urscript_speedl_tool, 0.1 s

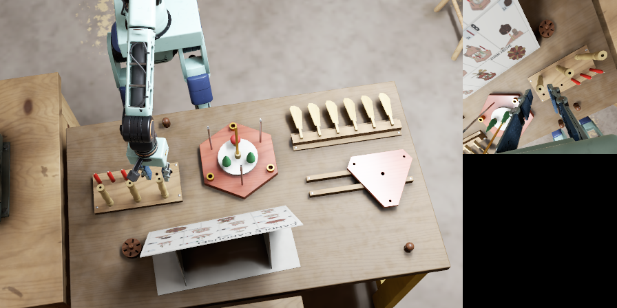R -274 1567 680, 1 100 1, -99 1 12, 39. Base. Camera 1747, -4 90 43, 100 4 0

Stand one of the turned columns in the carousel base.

speedl(in_tool([0.000, -0.003, 0.005, 0.00, 0.00, 0.00]), a=5)
rq_move(183)
set_base([0.000, 0.000, 0.00])
